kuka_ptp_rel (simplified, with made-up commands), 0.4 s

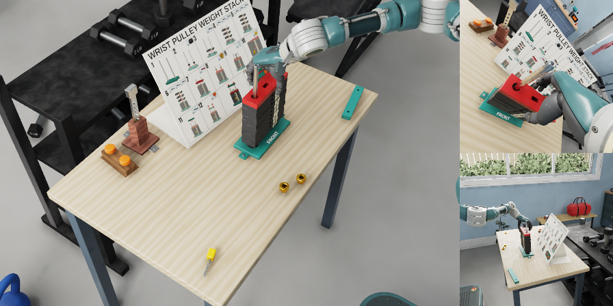R joints 76 41 -87 93 45 -66 59, 642 -136 198, 1 -7 -100, 100 1 1, 60, tips 15 9 125, 24 84 126, 6 84 126, -10 40 65, -22 39 59. Torso joints 730. Base. Camera 112 784 1108, 38 -54 -75, -82 -58 0

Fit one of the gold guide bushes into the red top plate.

PTP_REL {A1 1.74, A2 0.36, A3 1.13, A4 0.85, A5 1.94, A6 -1.97, A7 -1.21}
GRIP(60.2)
